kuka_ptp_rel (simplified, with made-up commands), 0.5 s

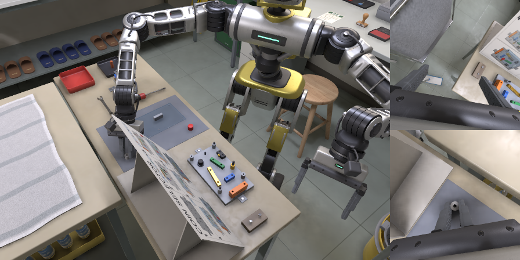R joints 87 55 -106 84 -95 47 12, 564 -304 17, 39 16 -91, 35 -94 -1, 17. L joints 69 55 -52 97 -114 87 28, 551 299 181, 47 -5 -88, -11 -99 0, 110. Torso joints 365. Base. Camera 1008 202 803, -61 -33 -73, -47 88 0

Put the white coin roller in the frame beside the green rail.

R: PTP_REL {A1 6.48, A2 6.76, A3 1.50, A4 15.00, A5 -3.63, A6 7.70, A7 8.15}
R: GRIP(0.3)
